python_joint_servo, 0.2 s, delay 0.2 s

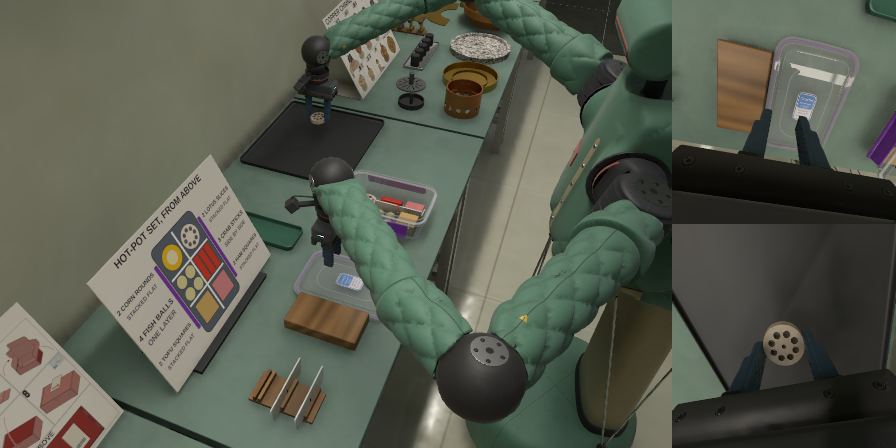R joints 109 43 -119 90 -76 74 -41, 866 -293 914, 0 0 -100, 99 -13 0, 46. L joints 105 65 -102 121 -85 87 47, 652 326 961, 0 -1 -100, -14 -99 0, 30. Torso joints 583. Base. Camera 408 1195 1863, 19 -72 -67, -97 -26 0
right.servo_j([1.909, 0.752, -2.084, 1.576, -1.326, 1.293, -0.707])
right.gripper.move(0.046)
left.servo_j([1.824, 1.130, -1.783, 2.111, -1.476, 1.521, 0.829])
left.gripper.move(0.030)
torso.move(0.583)
base.move(0.000, 0.000, 0.000)

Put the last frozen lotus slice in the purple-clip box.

right.servo_j([1.951, 0.728, -2.083, 1.753, -1.339, 1.274, -0.516])
right.gripper.move(0.045)
left.servo_j([1.825, 1.129, -1.782, 2.111, -1.476, 1.522, 0.829])
